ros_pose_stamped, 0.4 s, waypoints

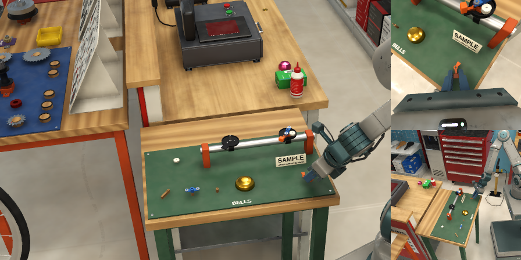R 452 -44 32, 51 18 -84, 32 -95 -1, 13. Camera -450 691 1080, 73 -32 -60, -46 -89 -8
pose: {position: {x: 0.4515, y: -0.0443, z: 0.0315}, orientation: {x: -0.947, y: -0.154, z: -0.278, w: 0.048}}
gripper: {position: 0.0129}

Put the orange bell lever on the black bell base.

pose: {position: {x: 0.5258, y: 0.0215, z: 0.0716}, orientation: {x: -0.953, y: 0.111, z: -0.279, w: -0.032}}
gripper: {position: 0.0003}
